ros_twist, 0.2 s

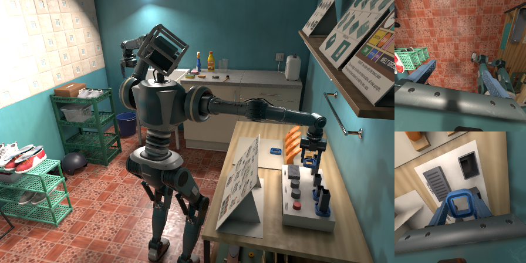R 164 -745 167, 0 0 -100, 13 -99 0, 56. L 314 475 412, 0 0 -100, 0 -100 0, 110. Base. Camera -1076 -849 870, 78 46 -43, 49 -87 -3

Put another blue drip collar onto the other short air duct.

right_twist: {linear: {x: -0.051, y: -0.169, z: 0.000}, angular: {x: 0.01, y: 0.03, z: 0.46}}
right_gripper: {position: 0.046}
left_twist: {linear: {x: 0.000, y: 0.000, z: 0.000}, angular: {x: 0.00, y: 0.00, z: 0.00}}
left_gripper: {position: 0.110}
cmd_vel: {linear: {x: 0.000, y: 0.000}, angular: {z: 0.00}}
